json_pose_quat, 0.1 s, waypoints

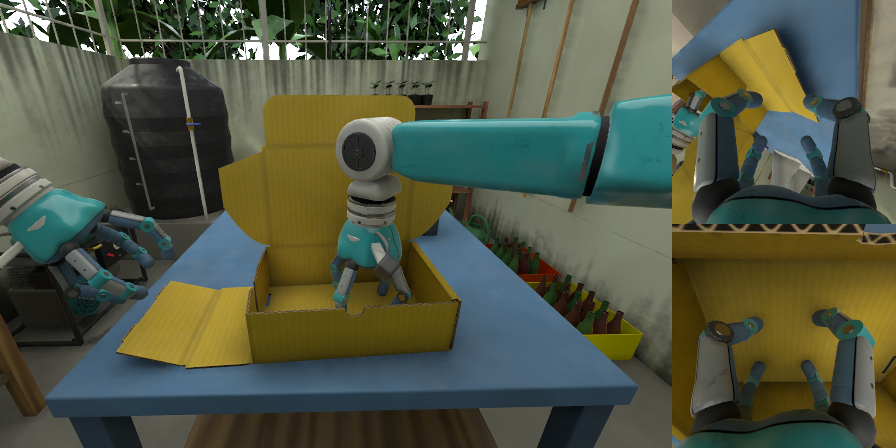R 519 -42 15, 0 1 -100, 63 77 1, 64, tips 0 -38 123, 47 0 124, 0 39 123, -42 0 123. L 491 245 78, 25 -56 -79, -34 71 -61, 61, tips 0 36 123, 39 0 123, 0 -38 123, -39 0 123. Base. Head 0 22. Camera 167 0 277, 93 0 -37, 0 -100 0
{"right": {"position": [0.519, -0.042, 0.015], "rotation": [0.001, -0.337, -0.942, -0.004], "gripper": 0.064, "thumb": [0.000, -0.038, 0.123], "index": [0.047, 0.000, 0.124], "middle": [0.000, 0.039, 0.123], "ring": [-0.042, 0.000, 0.123]}, "left": {"position": [0.491, 0.245, 0.078], "rotation": [0.062, -0.207, 0.924, -0.316], "gripper": 0.061, "thumb": [0.000, 0.036, 0.123], "index": [0.039, 0.000, 0.123], "middle": [0.000, -0.038, 0.123], "ring": [-0.039, 0.000, 0.123]}, "base": [0.000, 0.000, 0.000], "head": [0.001, 0.385]}

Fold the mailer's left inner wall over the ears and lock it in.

{"right": {"position": [0.519, -0.043, 0.004], "rotation": [-0.005, -0.340, -0.941, 0.001], "thumb": [0.000, -0.039, 0.123], "index": [0.031, 0.000, 0.124], "ring": [-0.032, 0.000, 0.123]}, "left": {"position": [0.491, 0.262, 0.071], "rotation": [0.062, -0.208, 0.924, -0.316], "gripper": 0.063, "thumb": [0.000, 0.039, 0.123], "middle": [0.000, -0.039, 0.123], "ring": [-0.038, 0.000, 0.123]}, "head": [-0.002, 0.386]}
